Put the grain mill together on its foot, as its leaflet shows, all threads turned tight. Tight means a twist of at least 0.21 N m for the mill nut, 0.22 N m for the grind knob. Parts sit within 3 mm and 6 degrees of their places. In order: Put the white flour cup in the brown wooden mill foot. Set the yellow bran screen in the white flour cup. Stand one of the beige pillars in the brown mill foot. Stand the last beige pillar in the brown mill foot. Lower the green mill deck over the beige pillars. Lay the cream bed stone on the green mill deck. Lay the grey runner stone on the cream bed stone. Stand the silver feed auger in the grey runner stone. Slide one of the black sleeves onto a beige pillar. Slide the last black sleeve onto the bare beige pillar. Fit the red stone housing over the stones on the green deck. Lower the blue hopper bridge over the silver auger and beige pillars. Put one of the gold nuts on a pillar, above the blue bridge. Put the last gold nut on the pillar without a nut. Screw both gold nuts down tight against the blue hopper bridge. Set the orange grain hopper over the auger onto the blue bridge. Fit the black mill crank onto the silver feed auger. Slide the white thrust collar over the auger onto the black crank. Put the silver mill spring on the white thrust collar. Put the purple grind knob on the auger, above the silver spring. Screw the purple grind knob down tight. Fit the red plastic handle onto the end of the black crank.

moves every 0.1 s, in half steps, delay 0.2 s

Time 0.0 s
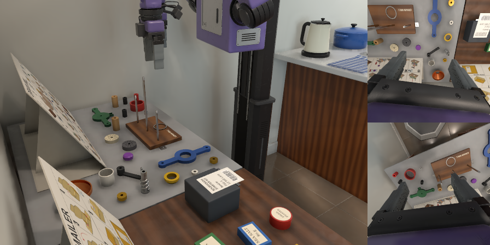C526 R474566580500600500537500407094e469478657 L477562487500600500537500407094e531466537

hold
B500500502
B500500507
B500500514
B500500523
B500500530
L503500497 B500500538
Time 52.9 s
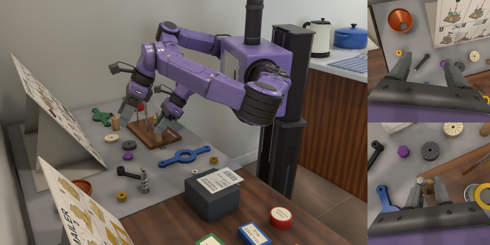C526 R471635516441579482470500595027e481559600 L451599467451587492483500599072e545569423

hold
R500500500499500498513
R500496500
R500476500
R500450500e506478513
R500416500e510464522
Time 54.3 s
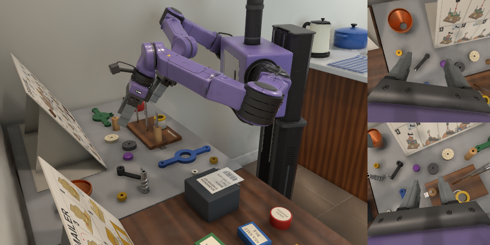C526 R468599516442579479467500594040e486545609 L451599467451587492483500599072e545569423

R412394508500478500503e492514527
R399412519500476500500e488524533
R389428535498476501500e486530539
R385454552498476501500e483542547
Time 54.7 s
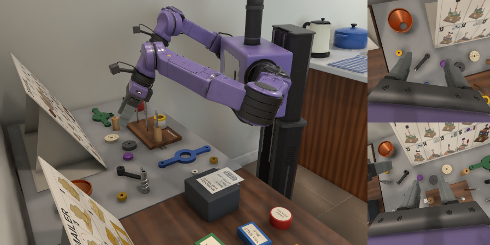C526 R455580516445579473456500590043e487545614 L451599467451587492483500599072e545569423

R384474565499476503500e483548551
R384490574501478502500e485552550
R385498576501478502500e489550544
R385506578500478500500e490550537
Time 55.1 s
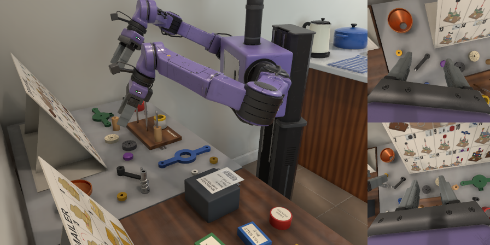C526 R437572524450579465444501583043e484551621 L451599467451587492483500599072e545569423

R392518577498476501503e491552534
R412548573498472501500e490560537
R437578566498470501500e496566547
R475608548501470502500e501572554
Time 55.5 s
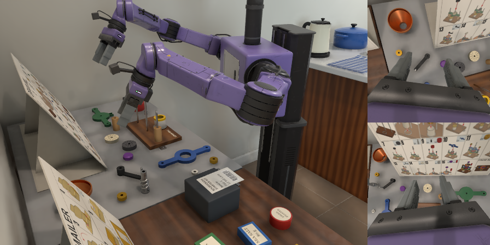C526 R418573537455579459434501575046e482559627 L451599467451587492483500599072e545569423

R505626533501474502500e503576553
R527632517500476500500
R536634513500478500500
R540636511500478500500e517568545
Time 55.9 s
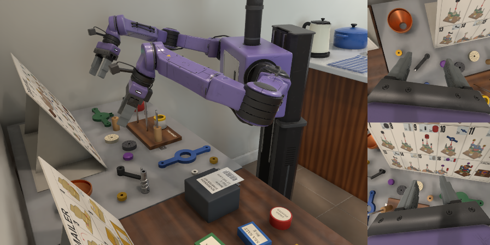C526 R413591545462579452422500563046e482570635 L451599467451587492483500599072e545569423

R542634510500478500500e520570541
R539626509499480498500
R534612507499482498500
R524592505500486500500
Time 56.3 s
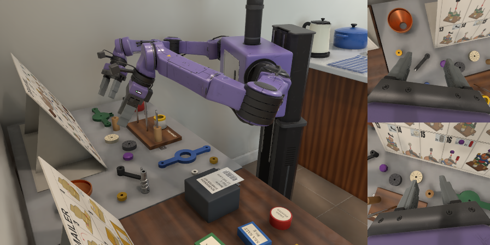C526 R420613547468579448415500552046e484582643 L451599467451587492483500599072e545569423

R515570504
R507542501
R503520501
hold
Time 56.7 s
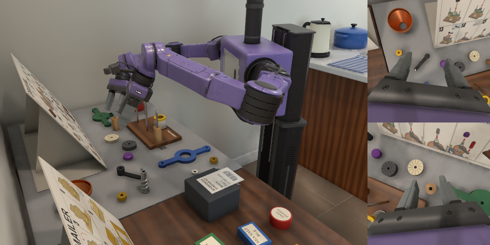C526 R424628548472579445411500546046e487589647 L451599467451587492484500599072e545568423

hold
R500500500
hold
R500508500
R499524498
R499538498e501522497
R499546498
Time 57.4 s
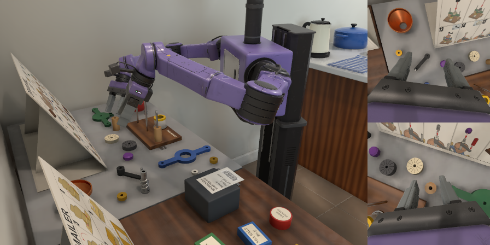C526 R424630548472579445411500546046e487590647 L451599467451587492483500599072e545568423

R500544500
R500536500
R500528500
R500514500
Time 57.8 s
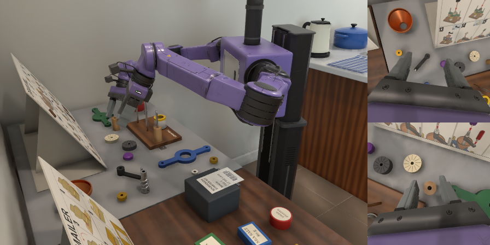C526 R423636548472579445411500546046e487593646 L451599467451587492483500599072e545569423

hold
hold
R500500500500500500460
R500500500500500500460
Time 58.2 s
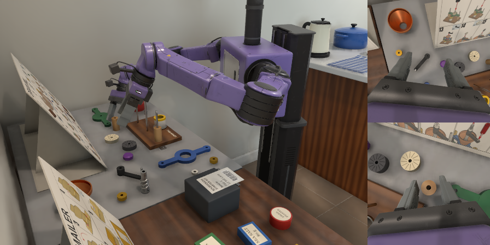C526 R424640548472579445411500546046e487594646 L451599467451587492483500599072e545569423

R500500500500500500460
R500500500500500500490
R500500500500500500490
R500500500500500500490
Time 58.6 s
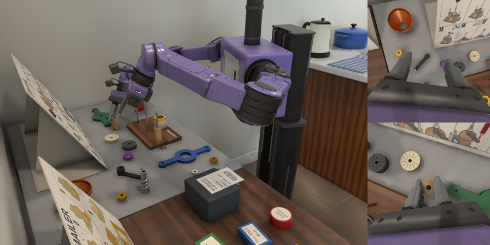C526 R423640548472579445411500546027e487594646 L451599467451587492483500599072e545569423

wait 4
R500476500
R503450501
R506416504e499470509
R515396509e501462513
R521380513e502454514
R524376516e506452519
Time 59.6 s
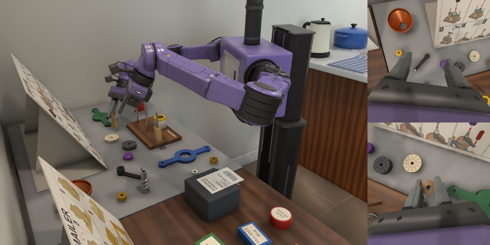C526 R424634548472579445411500546027e487592647 L451599467451587492483500599072e545569423

R526372515
R529372516
R535376520 L500500500
R546388526e517452525
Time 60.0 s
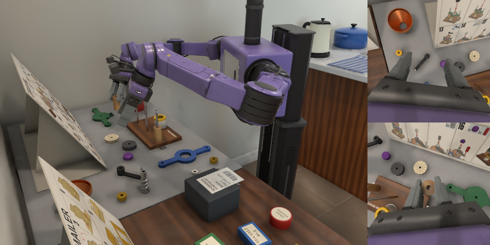C526 R427614550472579445411500546027e488584650 L451599467451587492483500599072e545569423

R567424539e532472545
R585464550e545494559
R588508551e556504569
R579534547e556512565
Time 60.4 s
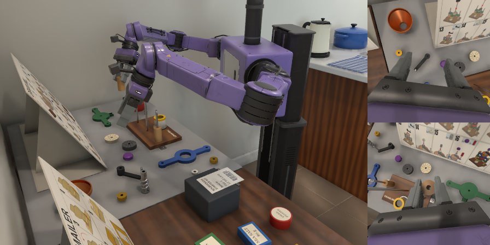C526 R434595554471579445411500546027e490576654 L451599467451587492483500599072e545569423

R561544535e548512551
R543542525e535516535
R525528513
hold
